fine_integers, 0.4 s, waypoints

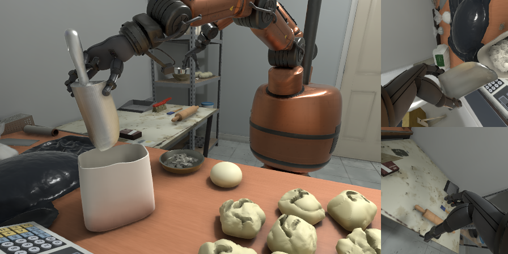R 533 103 278, 0 0 -100, 100 0 0, 81, tips 13 -10 103, 18 89 104, 3 90 105, -11 90 102. L 202 918 283, -21 72 -66, -97 -26 2, 61, tips 12 0 105, 20 -76 106, 5 -72 105, -9 -36 47. Camera -178 1150 341, 54 -79 -30, -83 -56 0
53257,10274,27825,-22212,-22213,0,8060,1251,-1033,10330,1776,8897,10428,329,8961,10529,-1056,8988,10219,20166,91807,28276,-19686,15320,9044,6141,1249,-27,10466,2021,-7632,10554,491,-7224,10546,-883,-3630,4685

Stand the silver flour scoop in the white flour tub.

53234,10233,27887,-22221,-22209,-5,8060,1251,-1032,10330,1776,8897,10428,329,8961,10529,-1056,8988,10219,20061,92906,22109,-19618,15344,8902,4609,1227,-1782,10487,1893,-6564,10570,510,-6245,10345,-878,-3536,4768
